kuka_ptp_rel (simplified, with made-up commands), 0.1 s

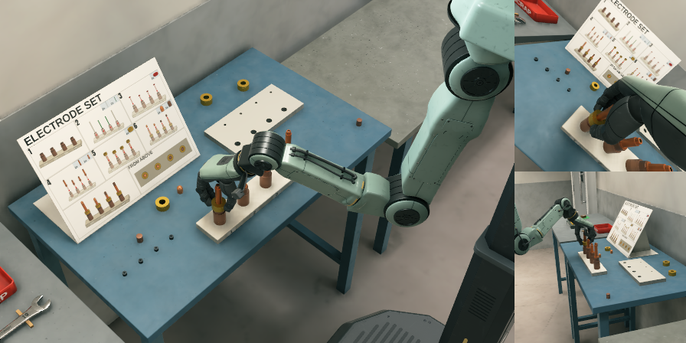R joints -33 3 115 -16 -85 24, 519 241 93, 0 1 -100, 99 10 0, 28, tips 19 31 148, 31 78 150, 8 78 149, -14 52 67. Torso joints 734. Base. Camera -243 1038 1402, 42 -53 -74, -78 -63 0

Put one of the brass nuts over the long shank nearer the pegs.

PTP_REL {A1 -1.96, A2 1.48, A3 -1.84, A4 -4.71, A5 -3.49, A6 7.93}
GRIP(12.1)
SET_thumb({thumb_x -0.3, thumb_y -3.9, thumb_z 1.1})
SET_index({index_x 0.4, index_y 3.2, index_z 0.5})
SET_middle({middle_x 0.0, middle_y 1.8, middle_z 0.6})
